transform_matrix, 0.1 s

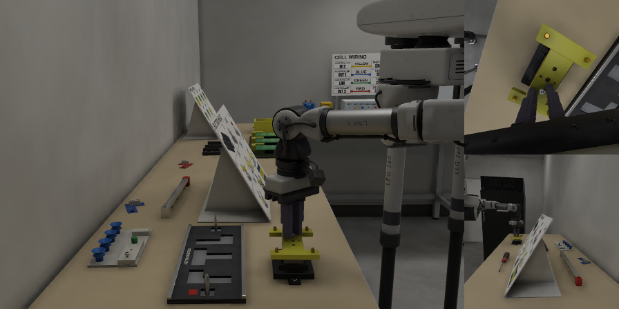R 578 47 75, 0 0 -100, 97 24 0, 17. Base. Camera 1064 829 436, -40 -89 -21, -91 42 -2
matrix: -0.242 0.970 0.003 0.578 0.970 0.242 0.003 0.047 0.002 0.004 -1.000 0.075; gripper: 0.017
base: 0.000 0.000 0.000

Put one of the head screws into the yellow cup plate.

matrix: -0.243 0.970 0.003 0.579 0.970 0.243 0.003 0.046 0.002 0.004 -1.000 0.074; gripper: 0.000
